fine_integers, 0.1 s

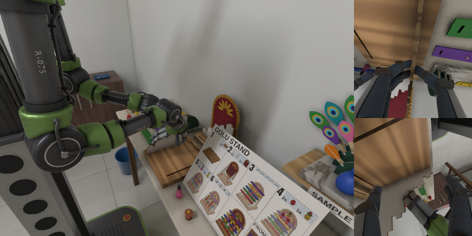R 394 -42 145, -10 50 -86, -95 21 23, 126, tips 0 -75 146, 12 74 147, -12 74 147. L 427 50 116, 44 -8 -90, 3 100 -7, 0, tips 0 9 144, 12 -8 146, -12 -8 146. Base. Camera 108 -662 666, 40 76 -51, 88 -47 -1
39445,-4162,14452,-16996,22543,6983,12610,0,-7487,14558,1152,7367,14672,-1151,7367,14672,42738,5008,11602,167,26865,-1078,5,0,892,14422,1151,-808,14603,-1152,-837,14615,0,0,0

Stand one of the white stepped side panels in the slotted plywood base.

39452,-4156,14464,-16996,22548,6989,12610,0,-7483,14560,1151,7361,14675,-1152,7361,14675,42638,5106,10736,157,26900,-1161,0,0,-709,13721,1152,689,13906,-1152,584,14015,-1,-13,-3
